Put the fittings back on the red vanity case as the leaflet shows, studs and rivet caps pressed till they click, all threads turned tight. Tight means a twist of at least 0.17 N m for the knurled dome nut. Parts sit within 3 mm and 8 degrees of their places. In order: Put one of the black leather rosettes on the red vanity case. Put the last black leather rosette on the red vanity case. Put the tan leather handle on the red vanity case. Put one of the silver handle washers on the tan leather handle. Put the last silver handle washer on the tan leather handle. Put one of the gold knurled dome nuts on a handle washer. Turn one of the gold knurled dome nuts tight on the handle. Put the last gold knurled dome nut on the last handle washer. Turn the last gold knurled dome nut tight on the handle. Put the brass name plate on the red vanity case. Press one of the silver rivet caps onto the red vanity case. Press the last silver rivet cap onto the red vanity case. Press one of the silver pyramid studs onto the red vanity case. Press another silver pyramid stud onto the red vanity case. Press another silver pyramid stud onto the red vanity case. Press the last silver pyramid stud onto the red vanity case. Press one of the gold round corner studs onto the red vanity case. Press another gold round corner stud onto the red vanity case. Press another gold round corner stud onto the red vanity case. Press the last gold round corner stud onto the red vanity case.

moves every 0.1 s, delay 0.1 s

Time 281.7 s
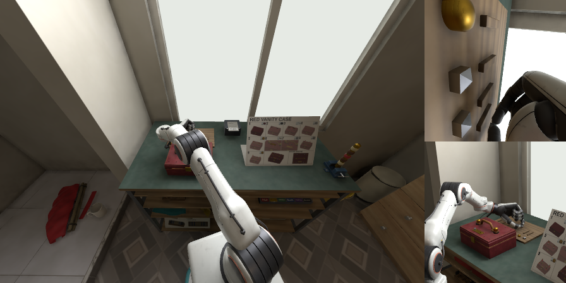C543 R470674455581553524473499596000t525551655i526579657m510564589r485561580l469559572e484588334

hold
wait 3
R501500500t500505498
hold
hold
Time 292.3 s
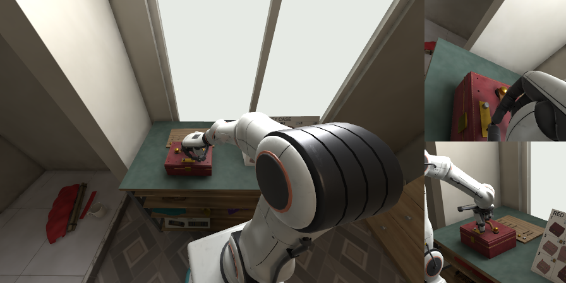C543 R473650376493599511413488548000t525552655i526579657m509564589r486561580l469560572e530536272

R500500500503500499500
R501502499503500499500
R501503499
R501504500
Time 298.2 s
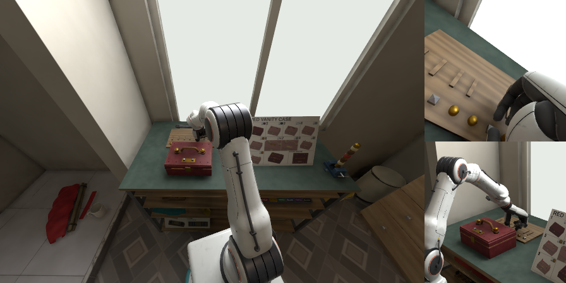C543 R475673433500600494506506600004t525548655i525585657m509562605r486557594l469555584e511555320

R501501499500501500500
R501502498
R501504498
R501505499
R501505499
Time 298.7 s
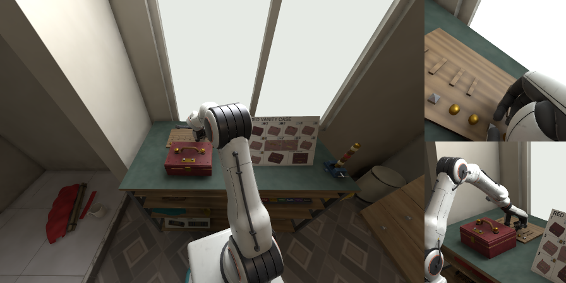C543 R475675432500600494506506600004t525548655i525585657m509562605r486557594l469555584e511555320

R501504499
hold
hold
hold
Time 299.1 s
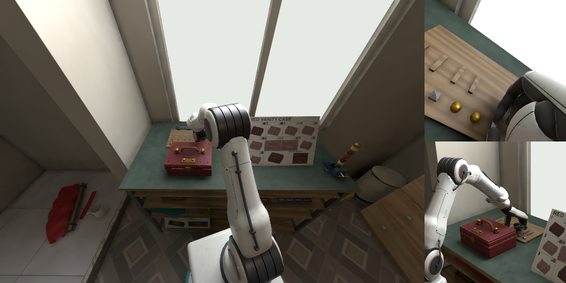C543 R476676432500600494507506600004t525548655i525585657m509562605r486557594l469555584e511556321

Rt500505500i501495500
hold
Ri500495500
Rt500499500i500498500
Rt500500499i500498499m500500499r500500499
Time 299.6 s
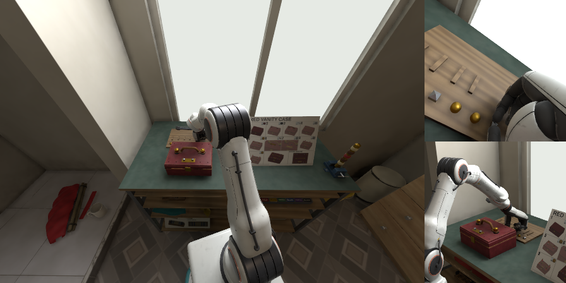C543 R476676432500600494507506600000t524552655i526582657m509562605r486557594l469555584e511556321

Rt501503498i501496498m500500495r500500496l501501497
Rl502501496
Rt500505498i500496498m500500495r500500496
Rm500500496r500500496l501501496
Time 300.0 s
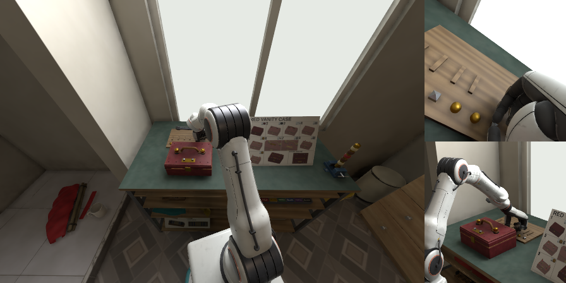C543 R476676432500600494507506600000t525551654i526581657m509562601r486557591l470556581e511556321

Rm500500496r500500496
Rm500500496r500501496l500500497
Rt501505498m500500496r500501496l500501497
Rm500500496r500501496l500501497
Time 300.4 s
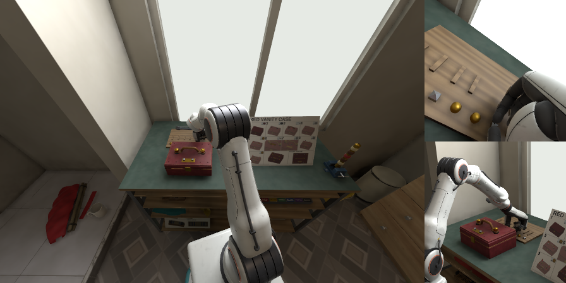C543 R476676432500600494507506600000t524551655i526581657m509562595r486558586l470557577e511556321

R501495499m500500496r500501496l500501497
R501487499
R500476499m500501497r499501497l500501498
R498465497500501500500
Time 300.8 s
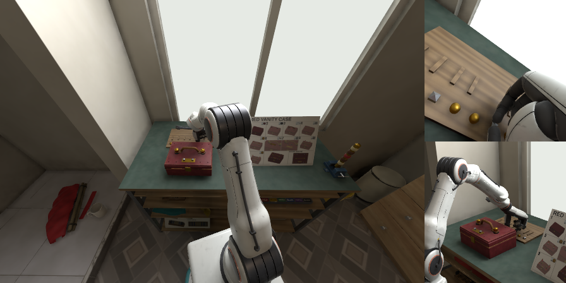C543 R476673432500600494507506600000t524551655i526581657m509562591r486559582l469558574e511554319

R492461491500501500500
R483462483500501500500m500501499r500502499l500501499
R474470475500501500500
R468479470500501500500
